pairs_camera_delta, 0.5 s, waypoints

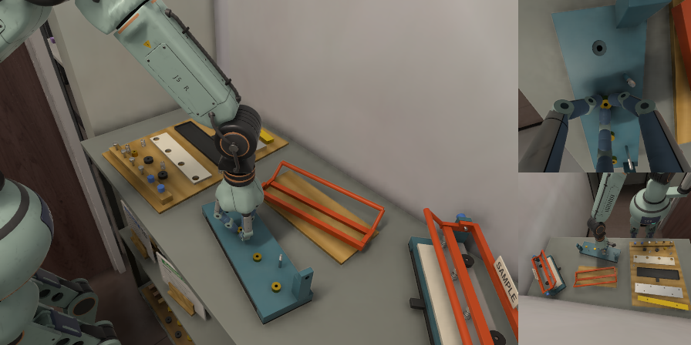R -41 122 759, -2 76 65, 99 12 -10, 12, tips 0 -12 146, 13 7 146, -12 8 146. Base. Camera 614, 3 -78 -63

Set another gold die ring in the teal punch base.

position x=+0 y=+0 z=+0 grip=+10 thumb thumb_x=+0 thumb_y=-5 thumb_z=+0 index index_x=+4 index_y=+3 index_z=+0 middle middle_x=-4 middle_y=+3 middle_z=+0 | base forward=+0 left=+0 turn_left=+0.0
